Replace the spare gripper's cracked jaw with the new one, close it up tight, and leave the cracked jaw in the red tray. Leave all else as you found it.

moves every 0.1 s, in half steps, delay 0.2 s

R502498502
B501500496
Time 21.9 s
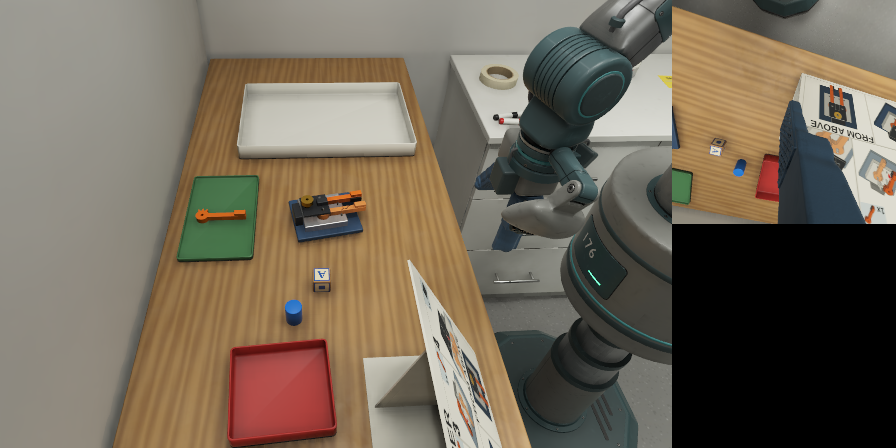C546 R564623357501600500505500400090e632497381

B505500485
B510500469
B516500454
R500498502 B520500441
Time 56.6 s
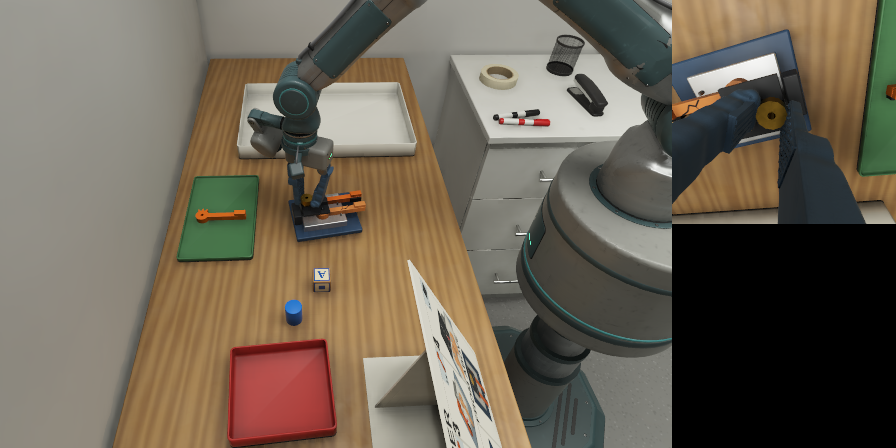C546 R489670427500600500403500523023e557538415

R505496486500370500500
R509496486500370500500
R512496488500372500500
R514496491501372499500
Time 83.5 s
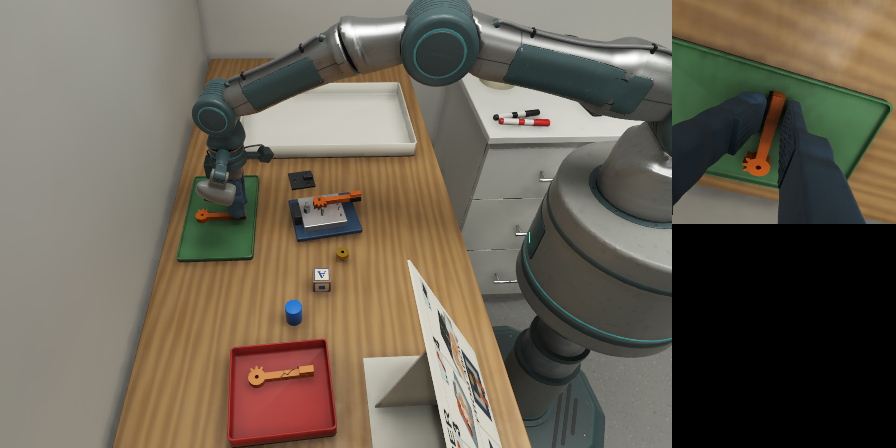C546 R456678424501600500504500400018e542574413

R504516502
R502514502500500500489
R504508502
R504502500
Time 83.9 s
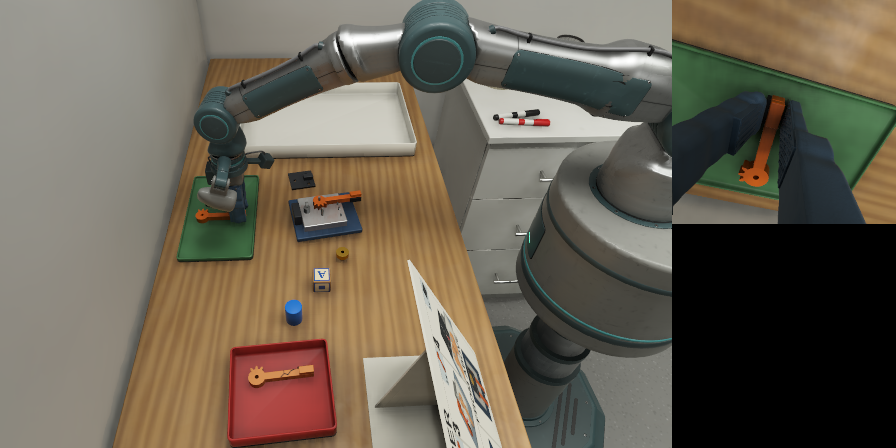C546 R456682424500600500504500400018e542577413

hold
R504498500
R504492500
R504484500
R502464500
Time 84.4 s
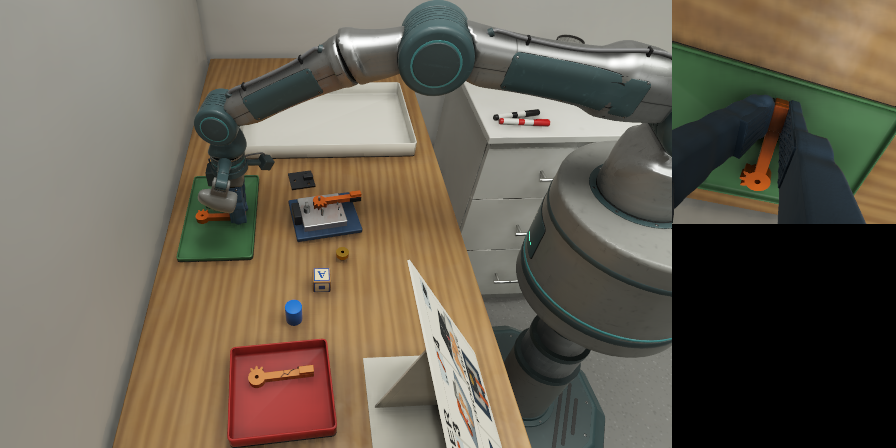C546 R456682425501600500504500400011e542578413

R504450500
R504460500
hold
hold
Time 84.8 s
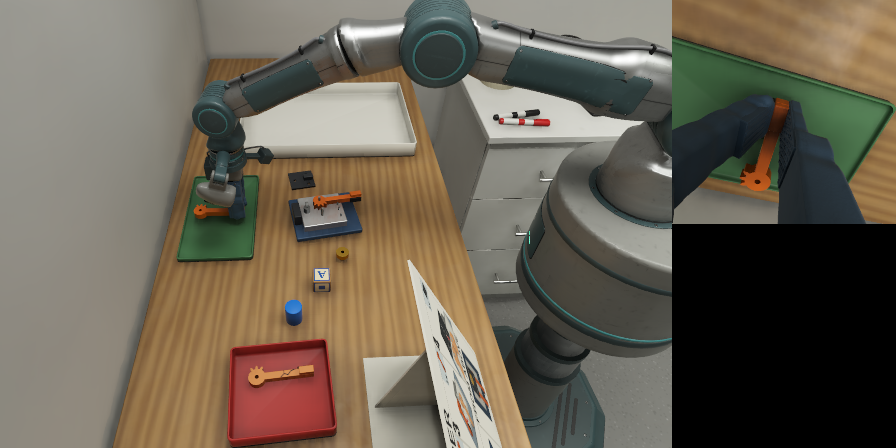C546 R456677425500600500504500400011e542573413

hold
hold
R504480500
R510462500
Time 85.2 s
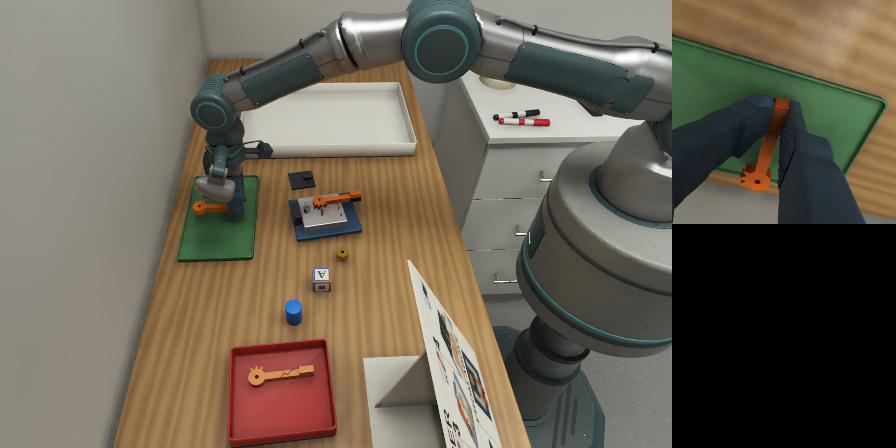C546 R456675424501600500504500400011e542573413

R534444501500498502500
R566442503500496500500
R602458502500492500500
R630480503500490498500
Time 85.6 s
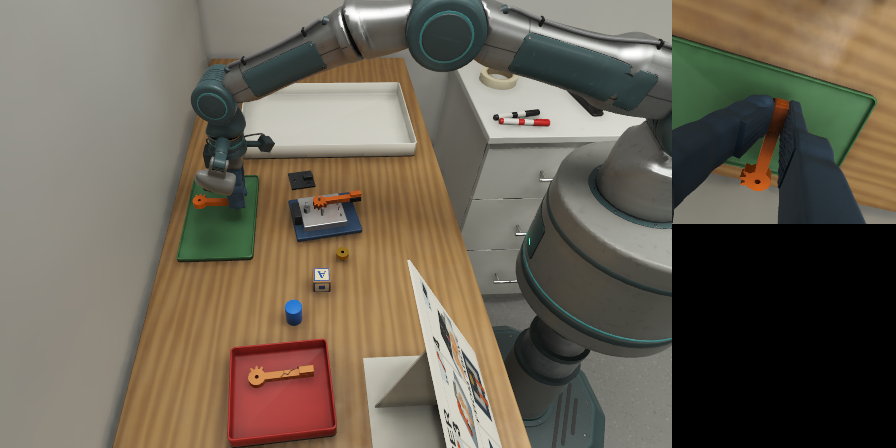C546 R458670424500600500504500400011e544565413

R644496504500488498500
R646498505500488498500
R646498504500490496500
R645498503501490496500
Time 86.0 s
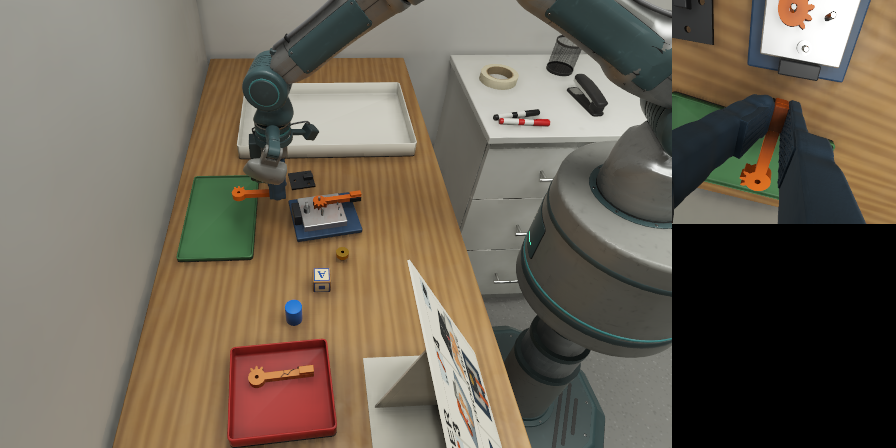C546 R481664425499600501511501401011e556540413

R631498503500490498500
R613502502500490498500
R577512504
R542522502
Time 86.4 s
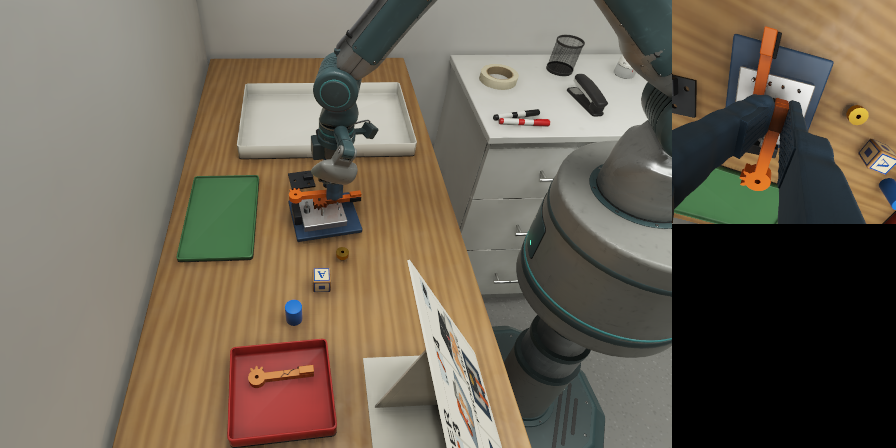C546 R509664425500600501518501402011e567525414

R516518501
hold
hold
hold
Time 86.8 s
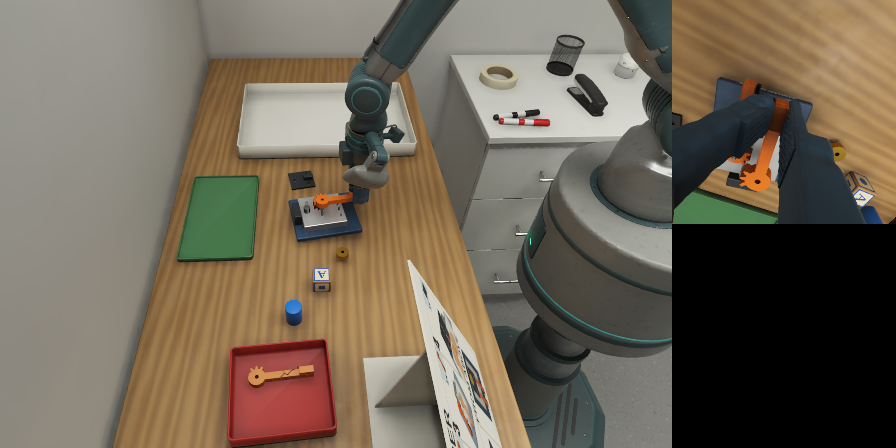C546 R520668426501600501520501402011e570523415

R502504498502498500500
R500510498
R500514498
R500512500
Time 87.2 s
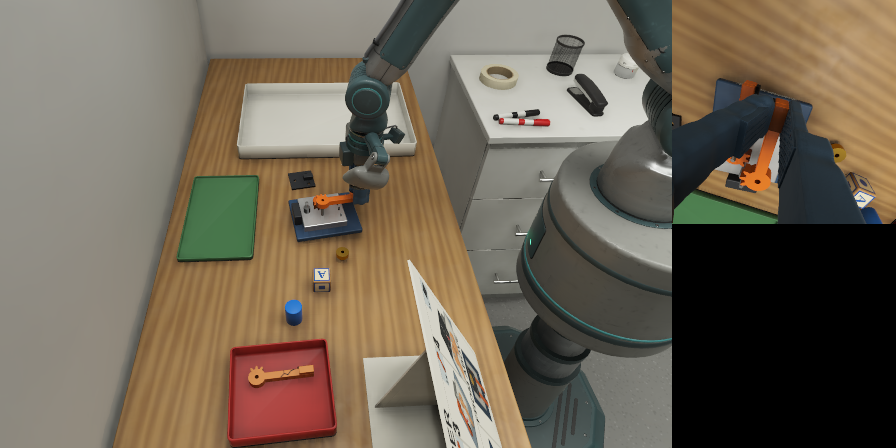C546 R520668426501600501521501402011e569523415

R502514500
R504518501
R502522500
R502518500
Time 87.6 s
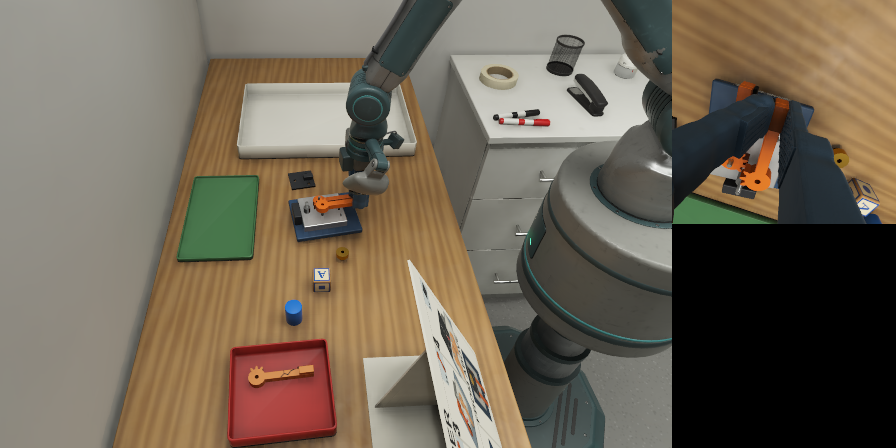C546 R520671426500600502521502402011e568525415

R502510498
hold
hold
hold
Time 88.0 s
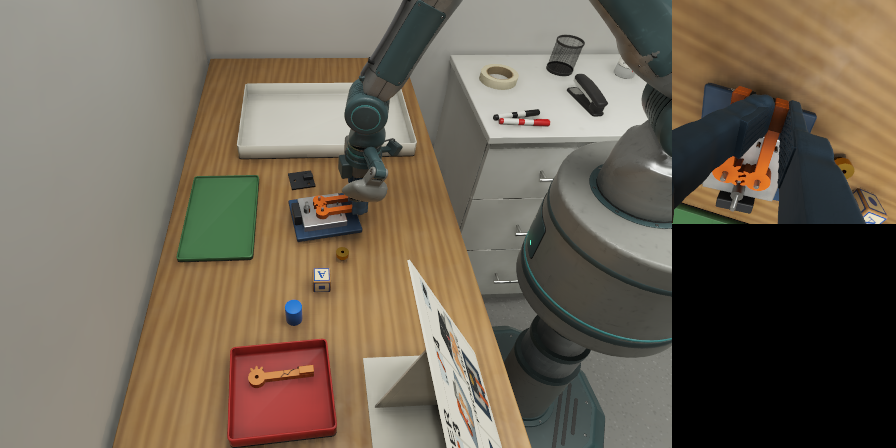C546 R520675426501600502521502402011e565527415

R502498500498500500514
R502498500498500500503
R502488498
R503474497
R495456505500508502540
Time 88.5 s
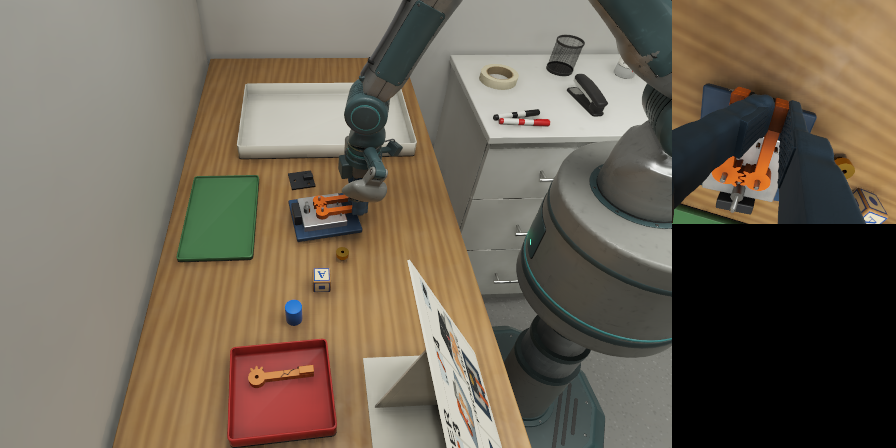C546 R520675425501600501520501402011e565528416

R478440518500526502540
R451446539500556500540
R425468562500588500528
R406492577500608500500
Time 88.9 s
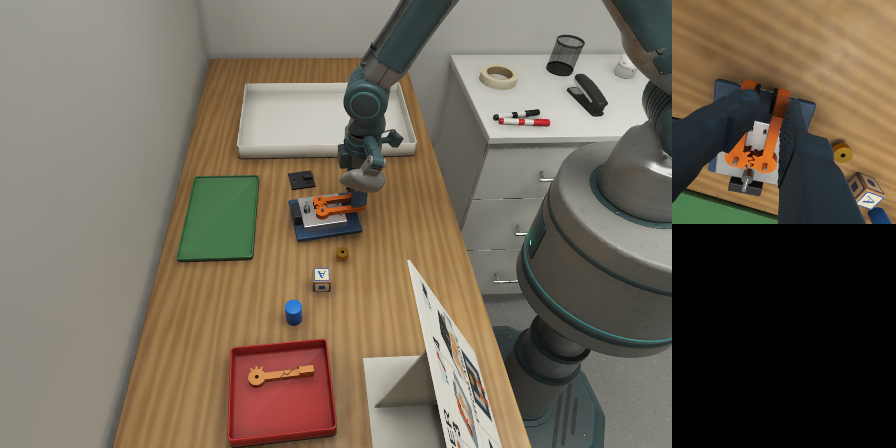C546 R518668426500600501513501401035e569523415

R399498582498616502500
R400498581499616503500
R401496580500616504500
R413512571503602503500
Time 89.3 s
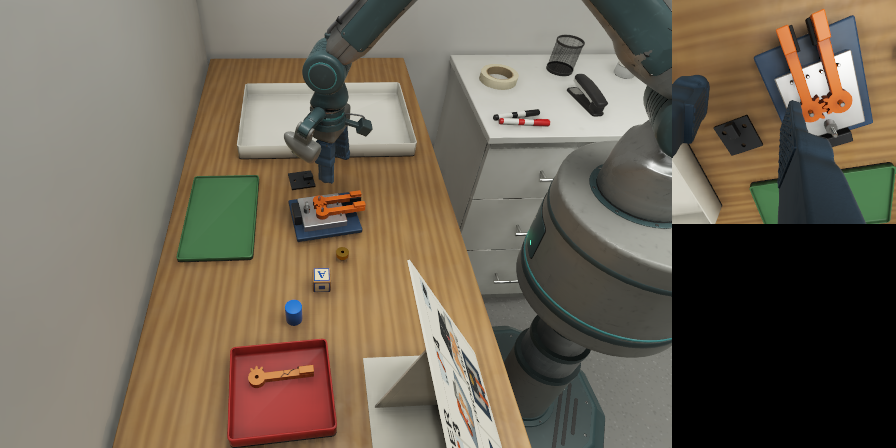C546 R500664440501600500447501415063e564531422

R433540553502578504500
R461558532501548503500
R483552513
R498532501501504502500
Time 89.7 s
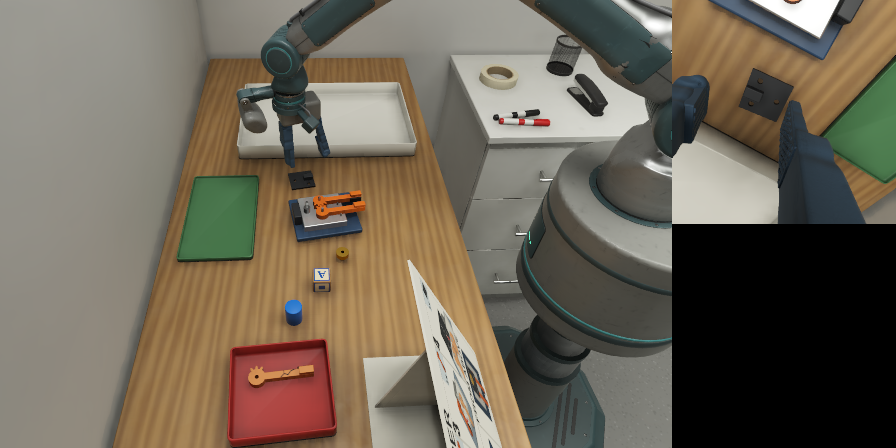C546 R482668454501600500405501469063e556547429

R504514499
hold
hold
hold
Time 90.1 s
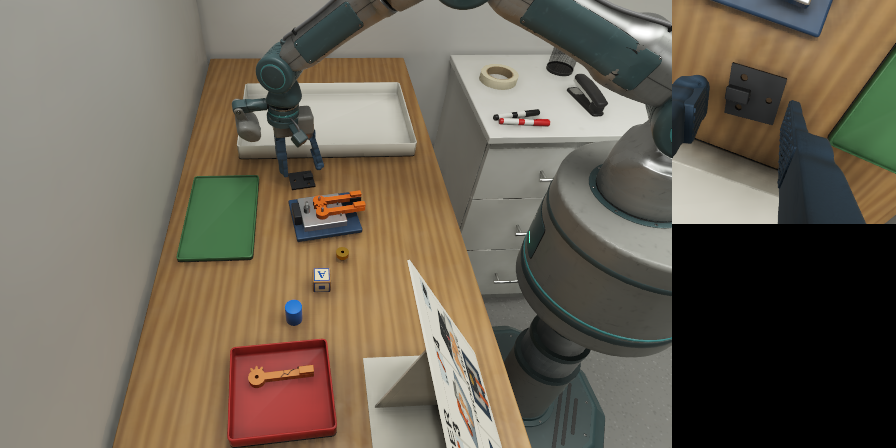C546 R480676456500600500402500478063e553554431

R502510500
R502524502500502500500
R503534503498502500500
R504530501
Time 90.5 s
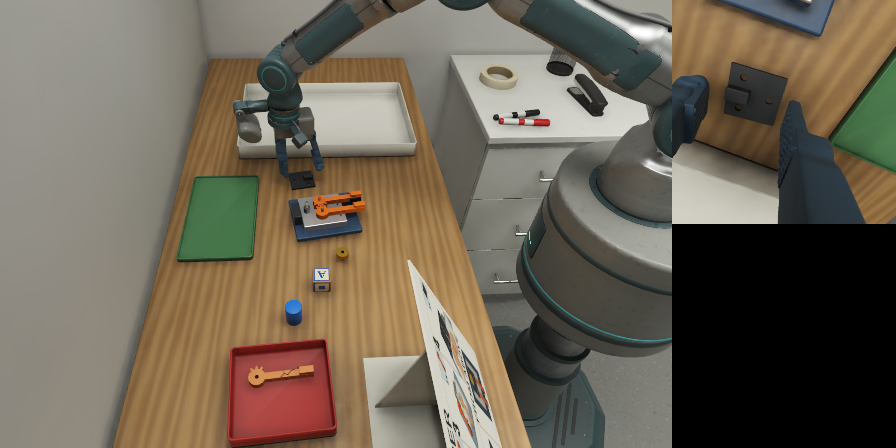C546 R480677456500600501402500478063e553554431

R506518501
R508510500500500502483
hold
R504498501
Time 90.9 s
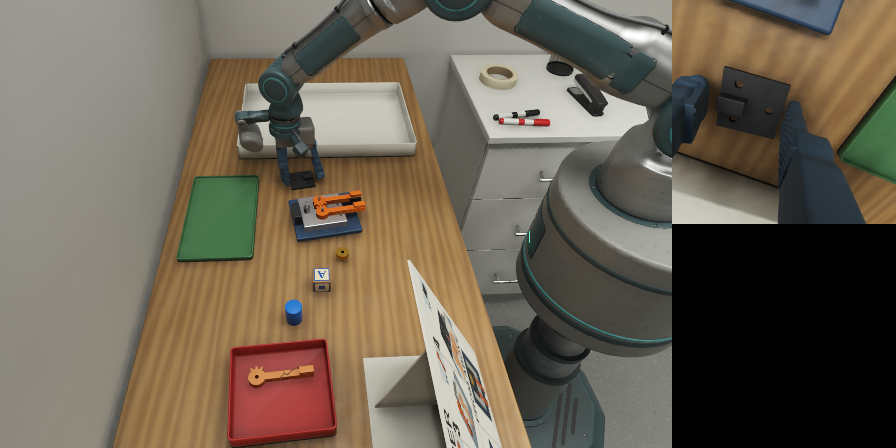C546 R481683457500600500402500479063e551558432

hold
hold
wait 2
R502490498502500500490
R502482498
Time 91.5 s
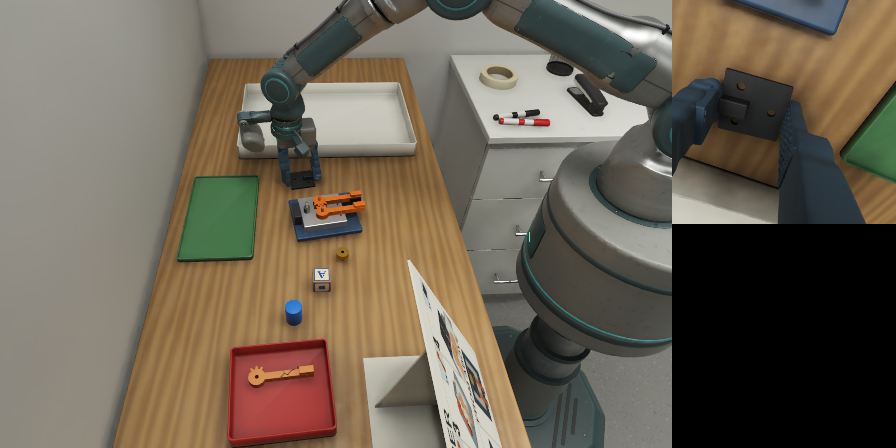C546 R481683457500600499402499479054e551558432

R502464498500500500500
R504454501
R502460502
hold
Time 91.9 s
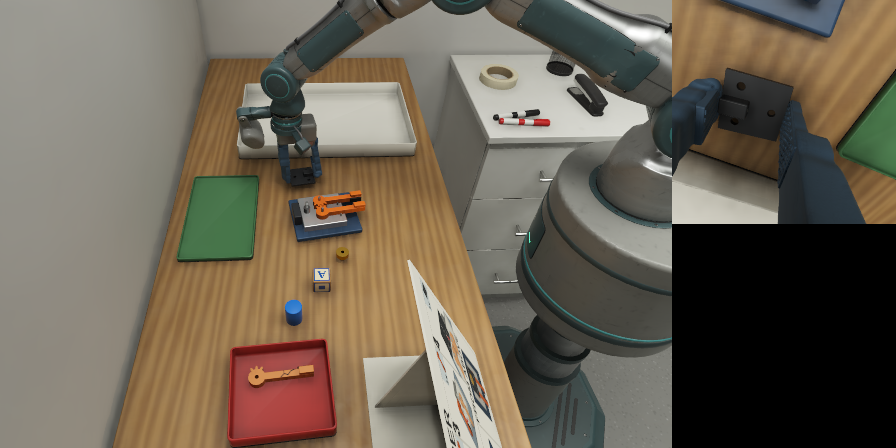C546 R481679457499600500402499479054e552556432

hold
hold
hold
R502480498
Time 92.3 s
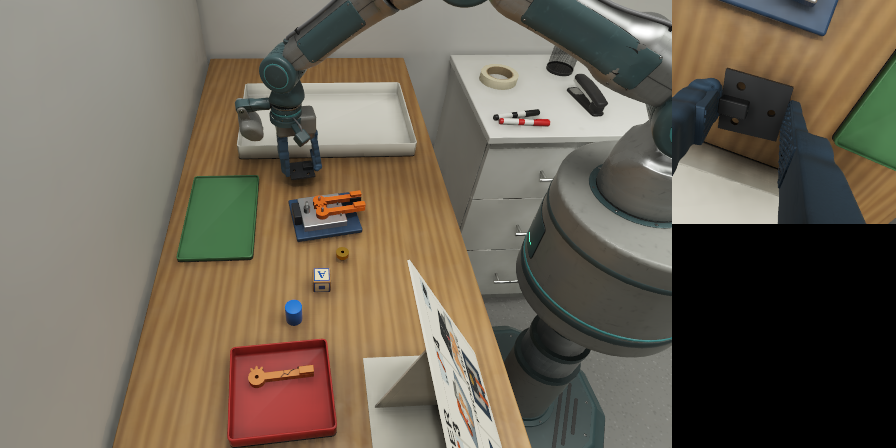C546 R481676457500600500402500479054e553553432

R503464495
R509444475
R517440448
R523454413
R530478384
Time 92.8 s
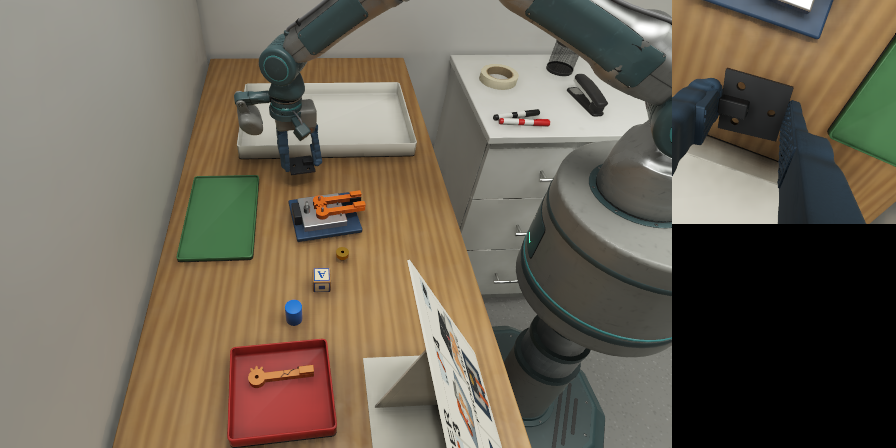C546 R482670455500600500402499479054e555549430

R531496380500502500500
R528500397
R520508431
R512514462
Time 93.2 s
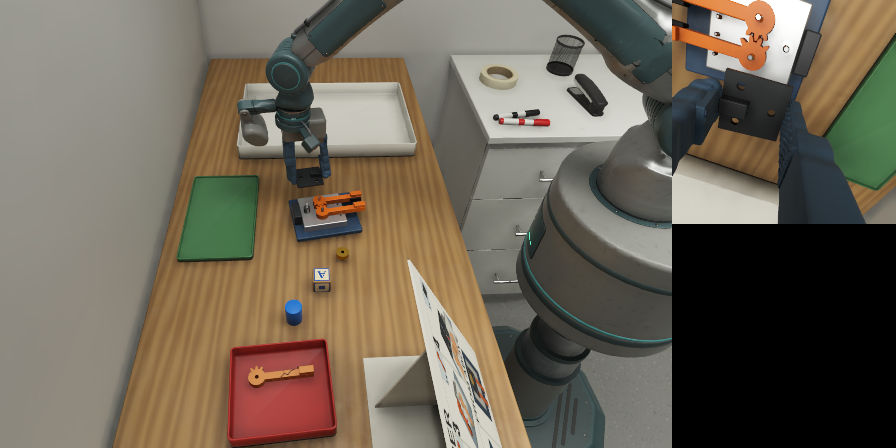C546 R486664435499600501402499479054e558538419

R507512485
hold
hold
hold
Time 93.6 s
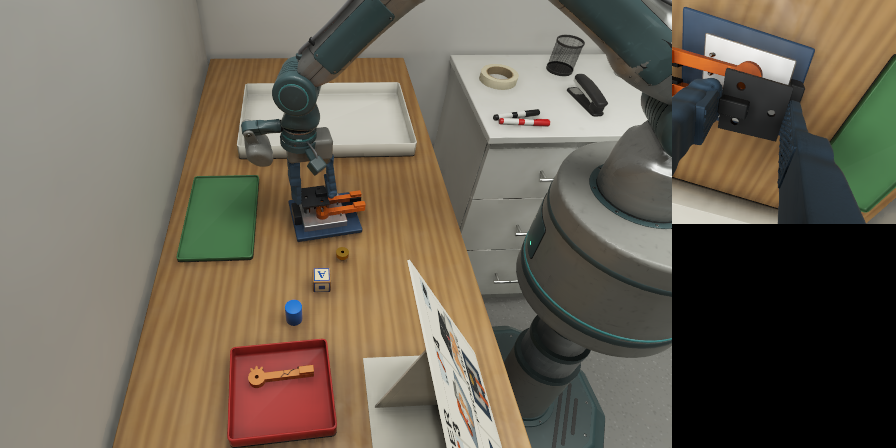C546 R489667425499600500402499480054e558536414

R502500500
R502506500
R504508501
R504508501
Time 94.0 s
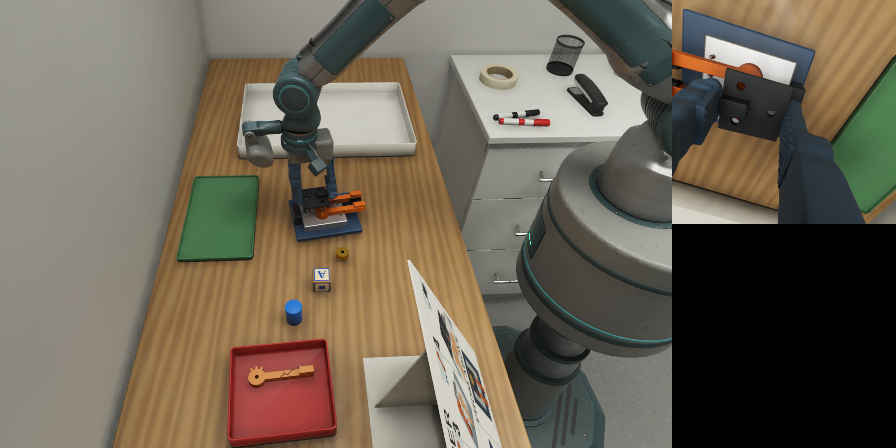C546 R489667425499600500402499480054e558536414

R504510501
R502512500
R502514500
R502514500
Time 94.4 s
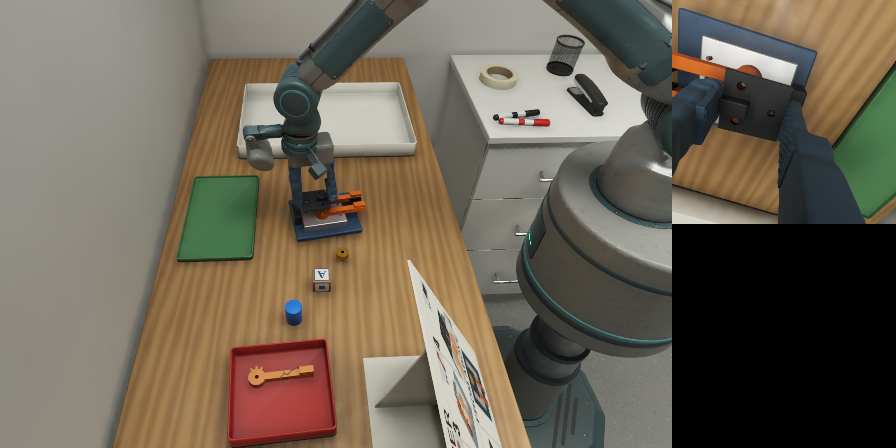C546 R489670425499600500402499480054e557538414

hold
hold
hold
R504498501500500500514
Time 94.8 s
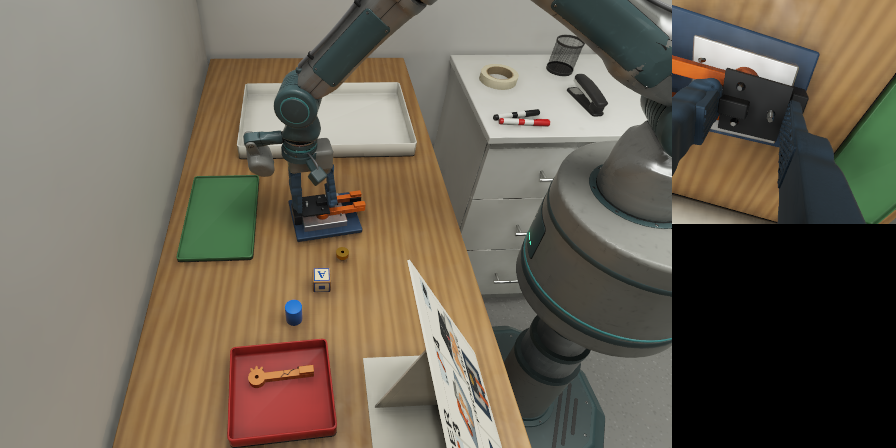C546 R489673425499600500402499480054e556540414

R504498501500500500508
hold
hold
R500488500
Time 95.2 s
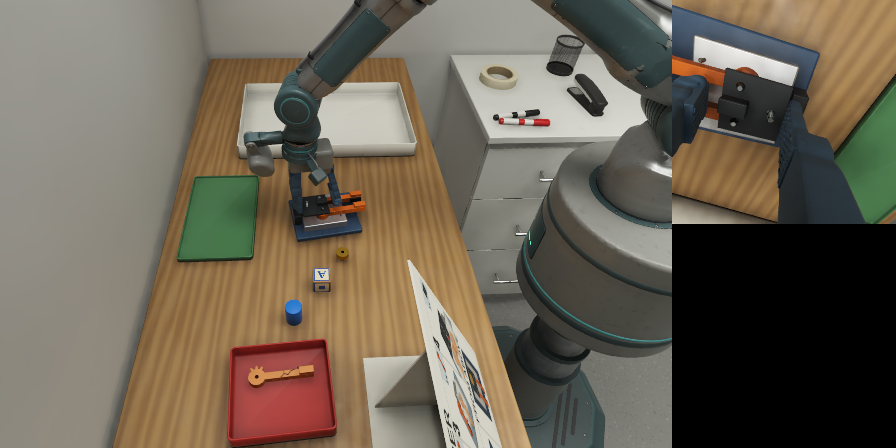C546 R489673425499600500402499480066e556540414

R498474500
R507460485500500500471
R528456461500498500500
R553466429
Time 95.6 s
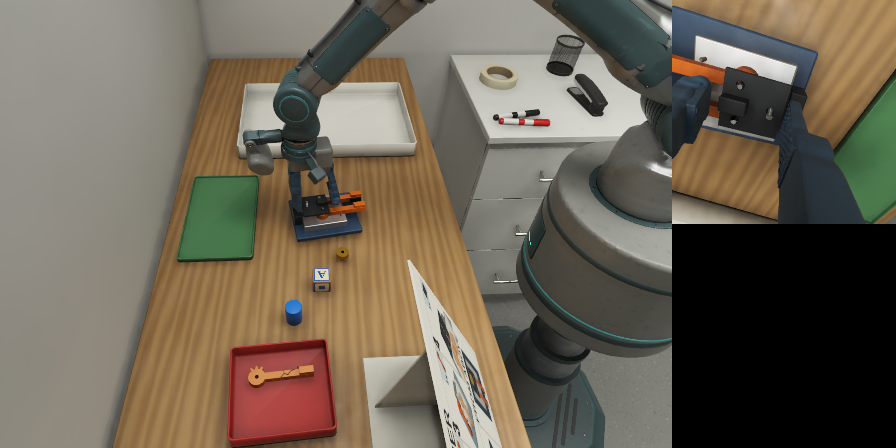C546 R489671425499600500402499480062e557539414

R571480404
R574508399
R562536417498498498500
R542552447
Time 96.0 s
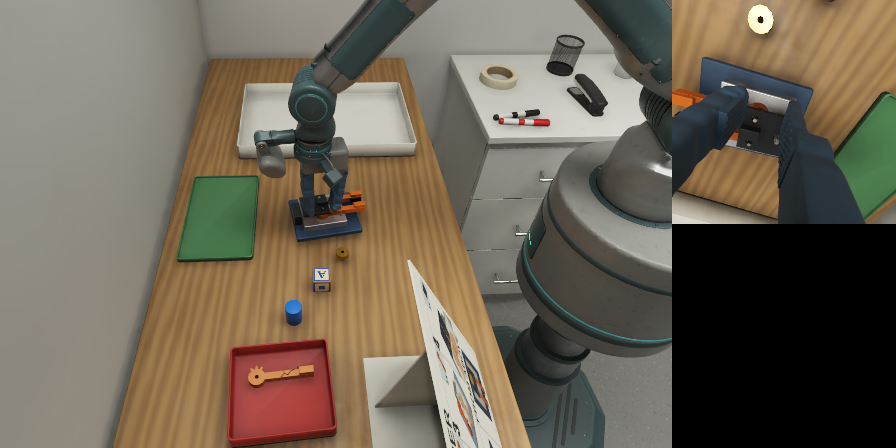C546 R498665412499600500402499479033e563529407

R521550478
R508532493
R504514501
R502500500
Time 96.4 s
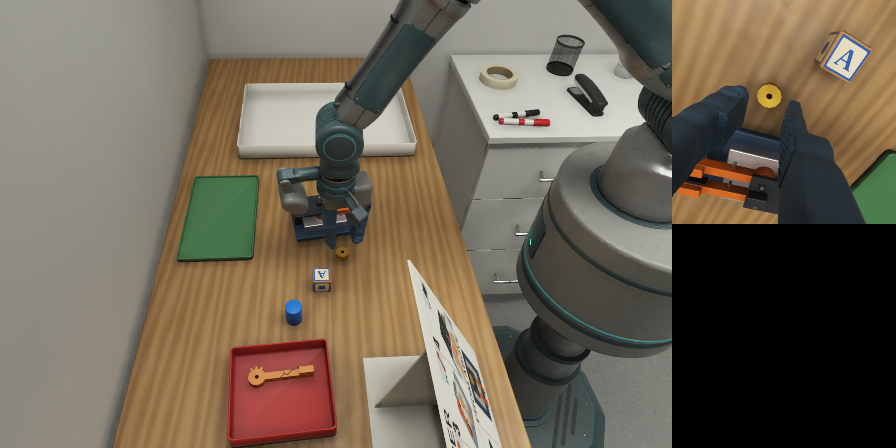C546 R506673400500600500402500478033e561530400

hold
hold
R502510500500502500500
R504522501
R504530501500502500500
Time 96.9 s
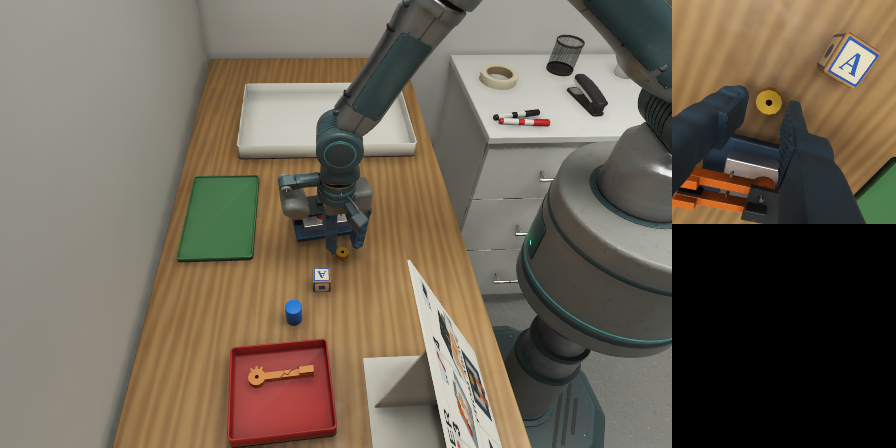C546 R506675400500600500402500478033e560532400

R504528501
R506520501
R508510502500500502481
hold
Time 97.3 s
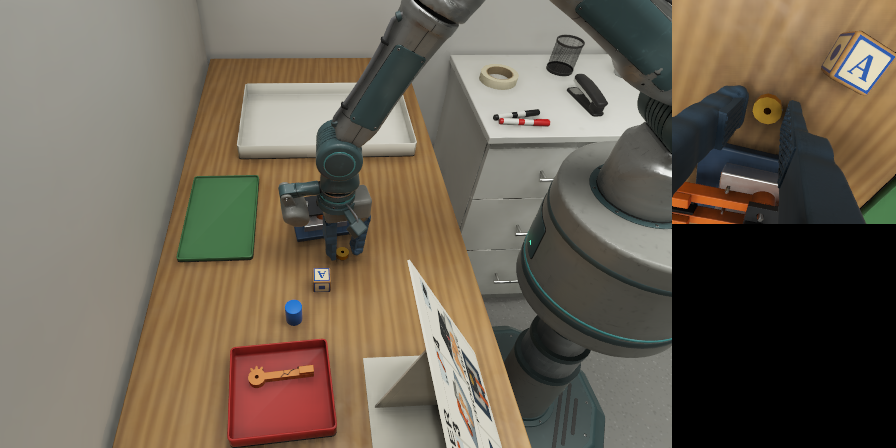C546 R507681400500600500402500479033e558535400

R504498501
hold
R502496500
R502490500
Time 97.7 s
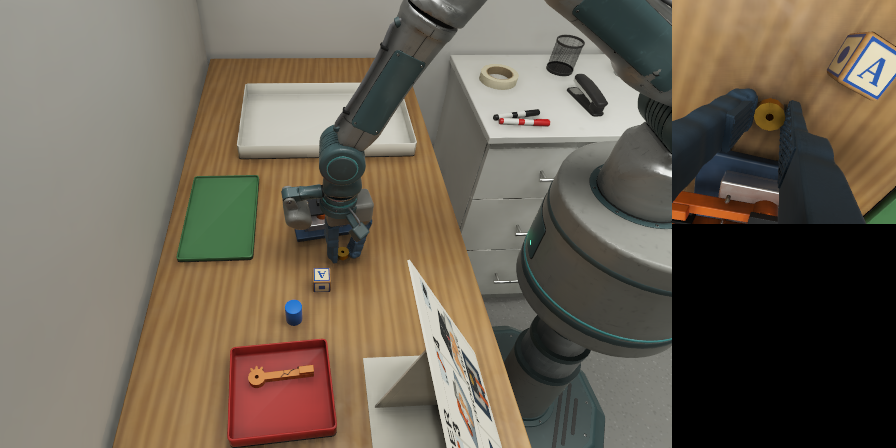C546 R507682400499600500402499479025e557536400

R502482500
R504464501
R504454501
R502462502
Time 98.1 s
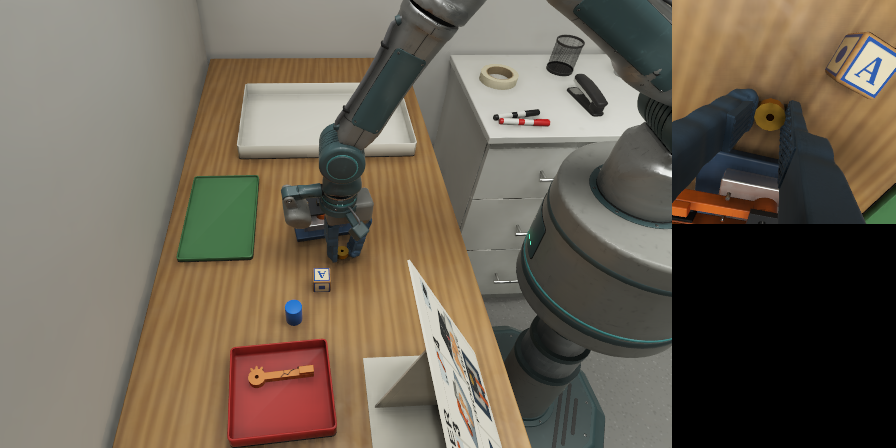C546 R507681400499600500402499479025e558535400

hold
R502496500
hold
hold
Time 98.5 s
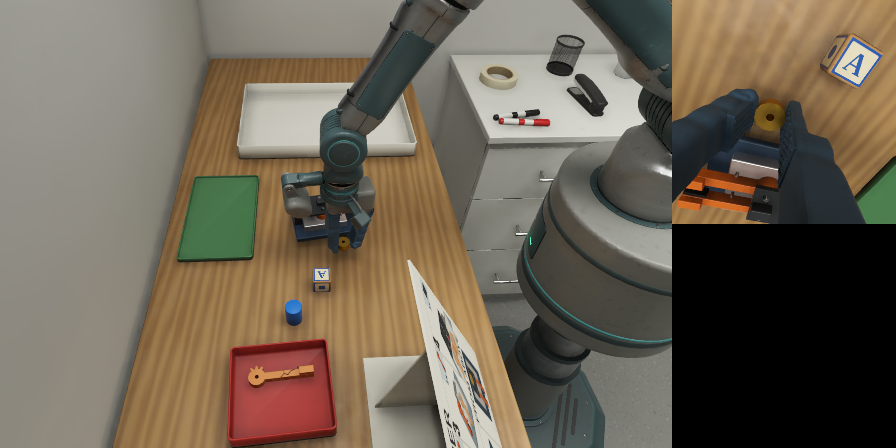C546 R507675400499600500402499479025e561531400

hold
R502482502
R499466504500494500500
R495448513500470500500
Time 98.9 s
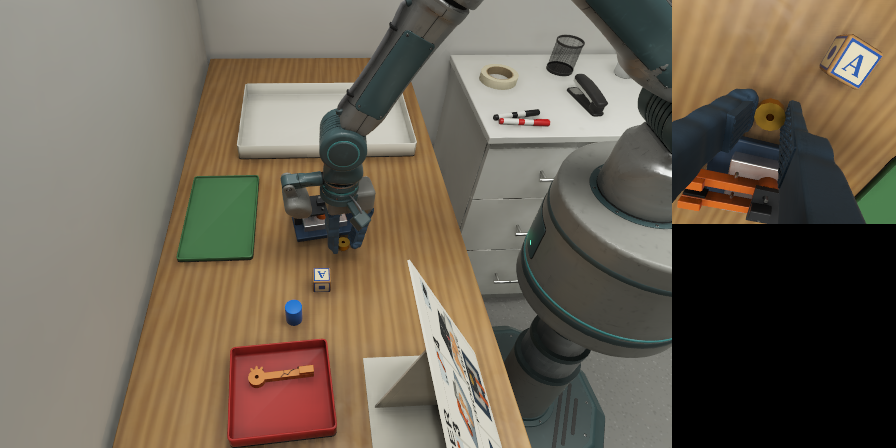C546 R508675400500600500402500479025e561531400

R489444524500444498500
R481458536501416498500
R478482543500400500500
R475496548500390500500
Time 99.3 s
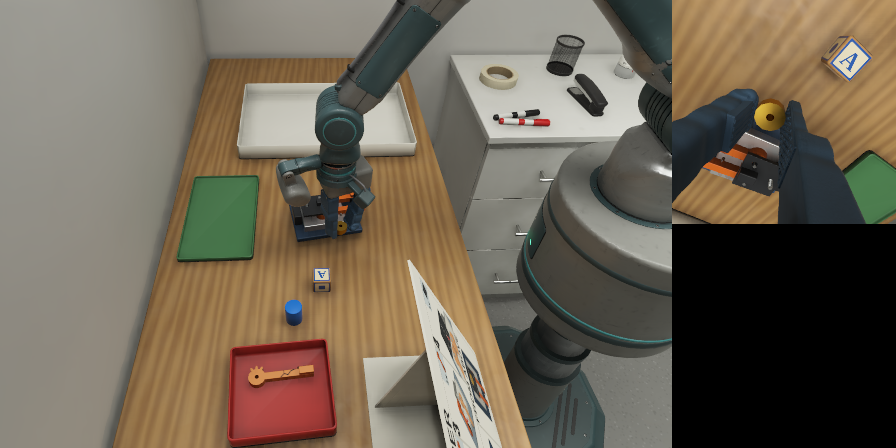C546 R505665403500600500411500455025e565526401

R475496548501388501500
R474496546501388502500
R475498545501390502500
R475498547502392500500
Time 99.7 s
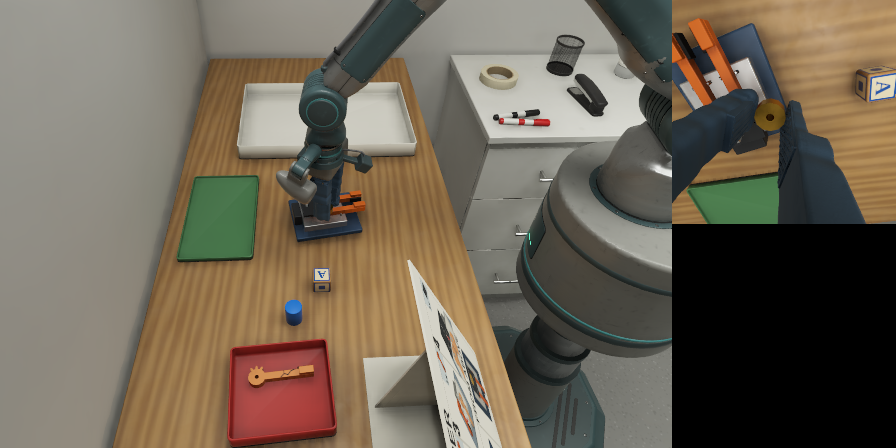C546 R500665412500600500467500406025e563528406

R476498543502398500500
R483504532502422500500
R491510520502450501500
R498510510502476501500
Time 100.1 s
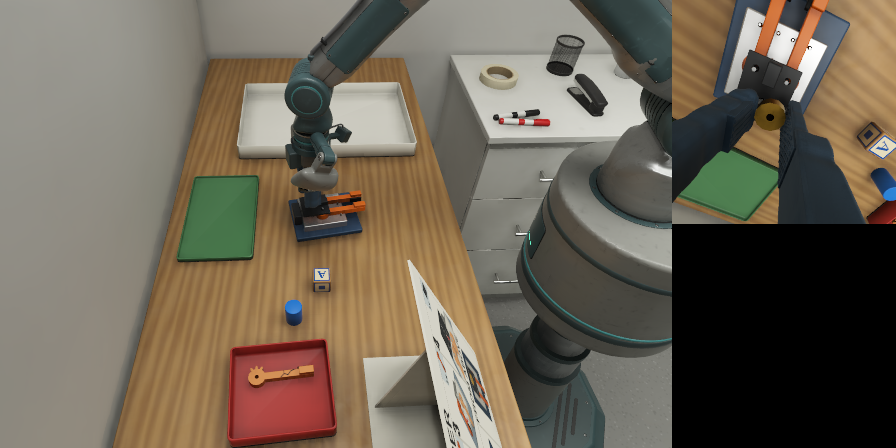C546 R494665421500600500538500408025e561532411

hold
R502496501
hold
hold
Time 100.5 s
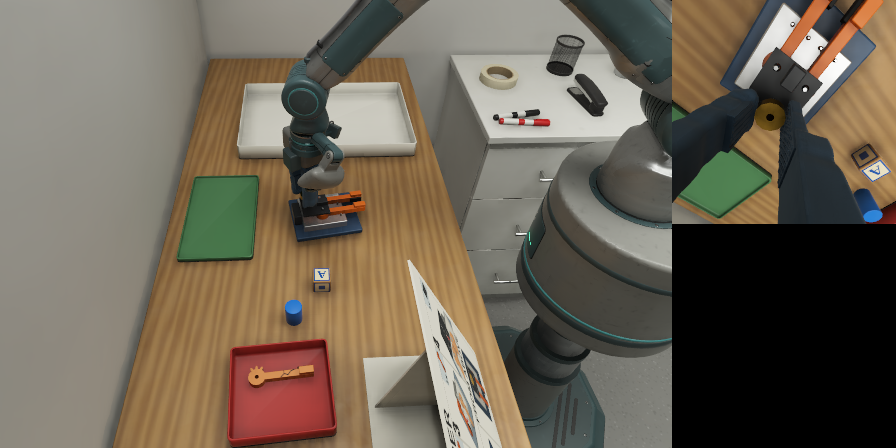C546 R493667423500600501552500415025e560534412

R502500501
R502502501498500499500
R503506502
R503506502
R504508500499500502500
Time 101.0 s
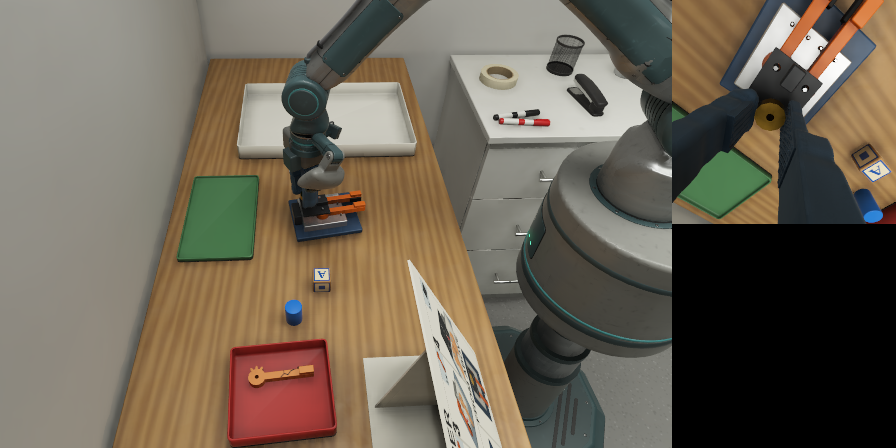C546 R493667423500600500552500415025e559534412

R503508499
hold
hold
hold
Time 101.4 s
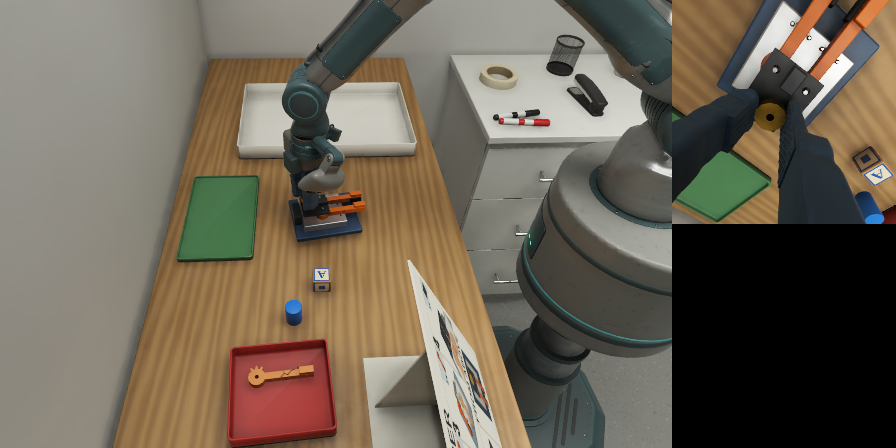C546 R494669423500600500552500415025e559535413

R497496501500550500500
R491496499500600500500
R488496501500626500500
R487496503500626502500
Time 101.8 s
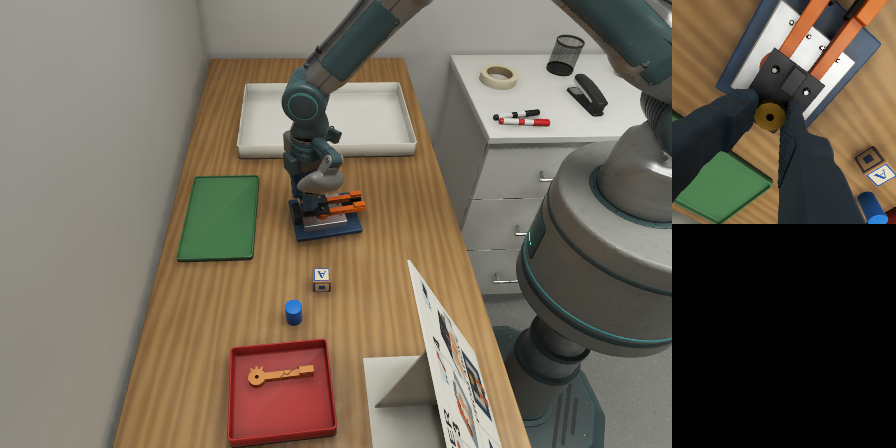C546 R493670423500600499543499410025e558536413

R488496506500628502500
R490496508500628502500
R493496512501628502500
R496496514501628502500
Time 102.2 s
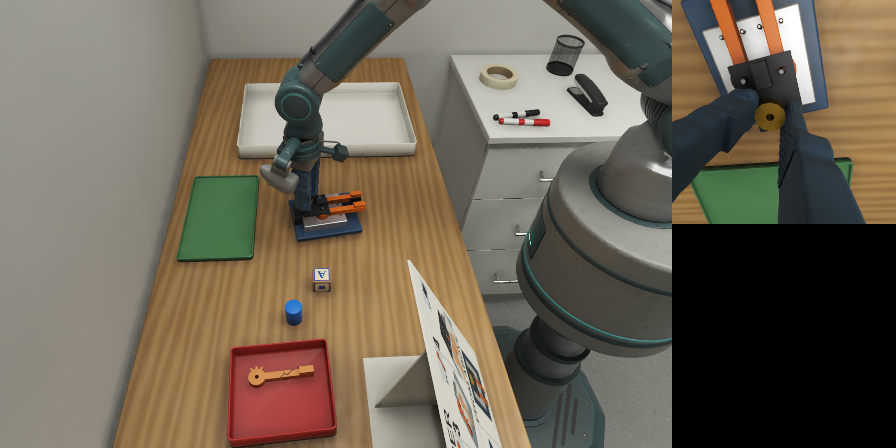C546 R490670423500600500457500410025e557537413

R499496514499628502500
R502496514499628502500
R505496515500628500500
R506496514500628500500
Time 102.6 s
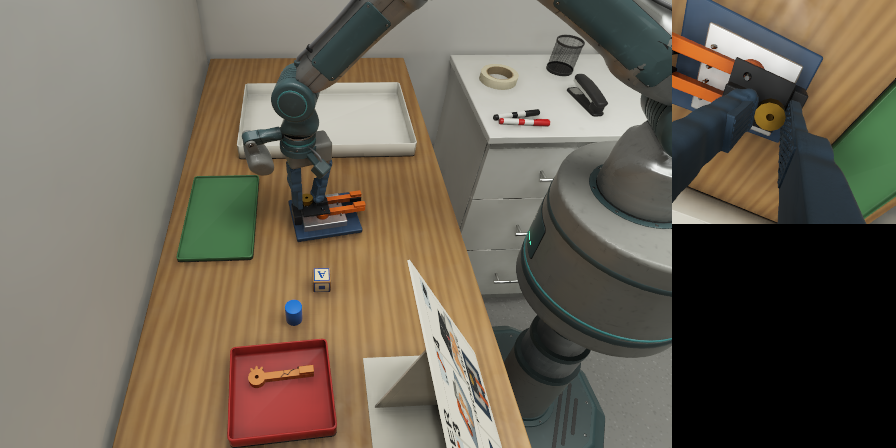C546 R489670425500600500403500477025e557538414

R509496512500630500500
R511498510500622500514
R508498507500580500508
hold
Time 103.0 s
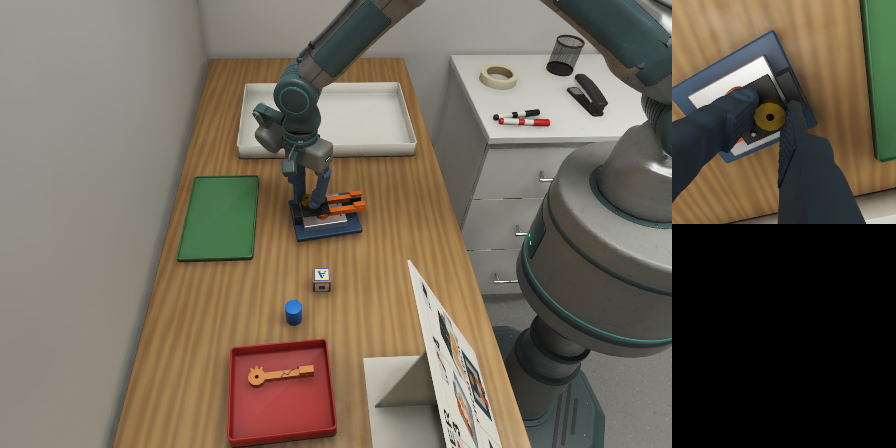C546 R490670428500600500421500562025e557538416

hold
R504496500500500500500
hold
R503496499500492500500
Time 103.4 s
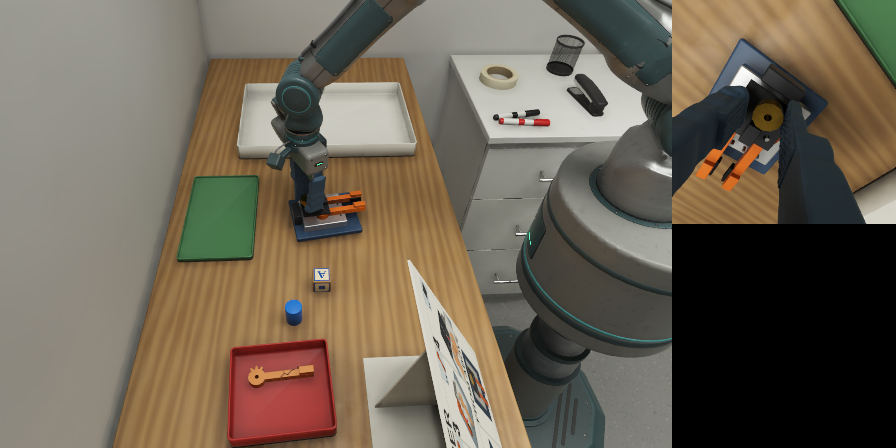C546 R490670429500600500448500585033e558538416

R496496500500450500500
R489494498500404500500
R489494494500376500500
R493494488501372502500
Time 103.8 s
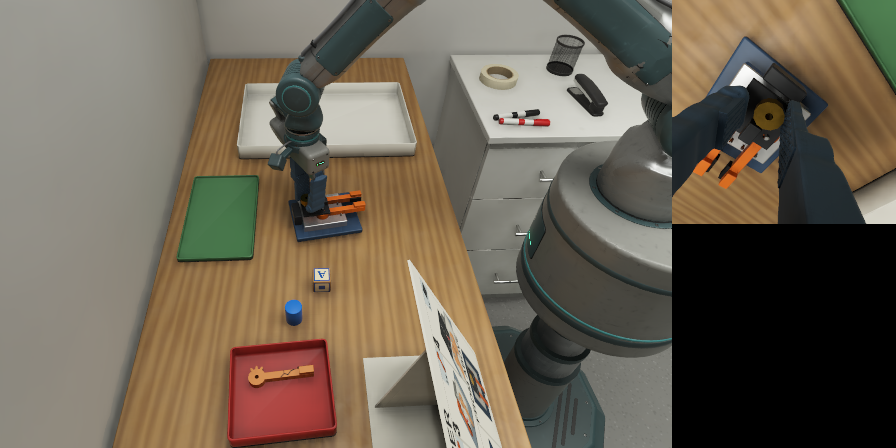C546 R490670428500600500438500578033e557538416

R496496484501372502500
R501496481502372500500
R505498482502370500500
R507496483500370500500
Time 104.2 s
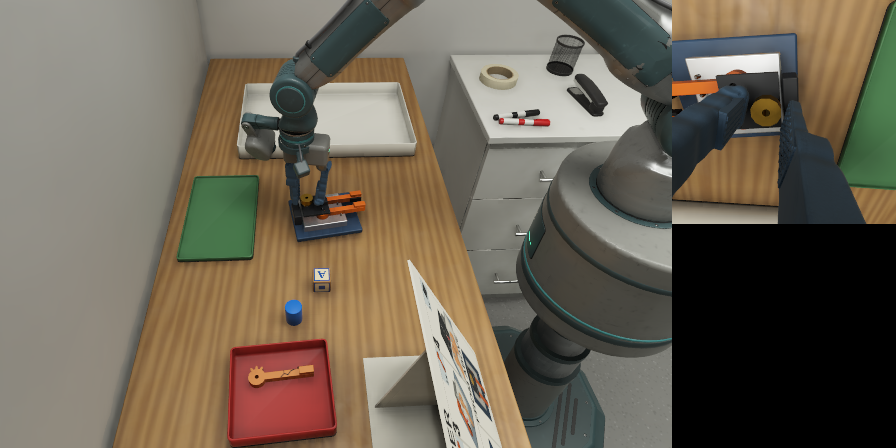C546 R488669426500600500400500503033e557539415

R510496487500372500500
R514498488500372500500
R519498492500372500500
R521498496500372500500
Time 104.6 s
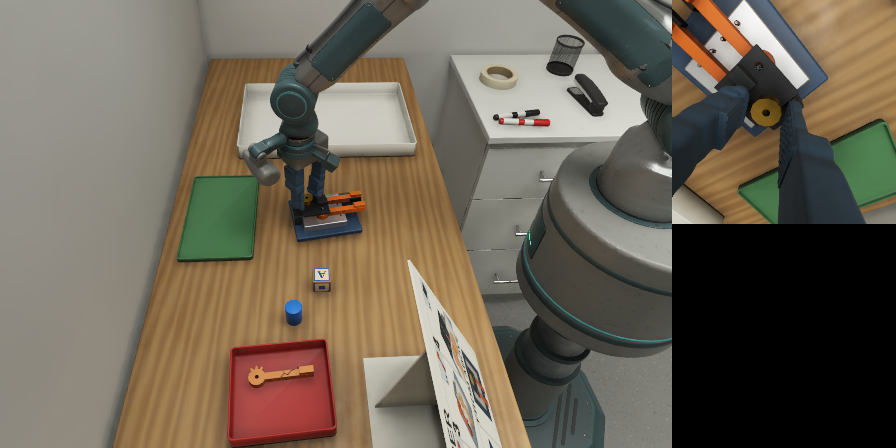C546 R489669423500600500436500423033e557538413

R517498502500372500500
R516502506500380500481
R511500506500422500500
R507500503500468500500
